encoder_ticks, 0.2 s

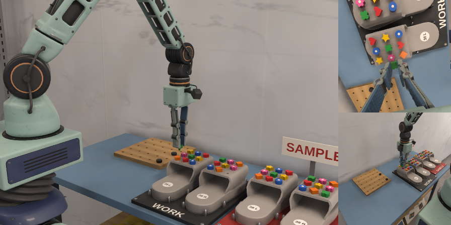R joints 35 32 19 113 -16 37 83, 449 -152 139, 0 0 -100, -100 -1 0, 17. Torso joints 417. Base. Camera -497 -849 536, 76 60 -25, 61 -79 -1
2450,2416,2261,3336,1861,2472,2995,17,417,0,0,2048

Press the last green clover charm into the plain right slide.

2526,2428,2271,3306,1852,2493,2931,8,418,0,0,2048
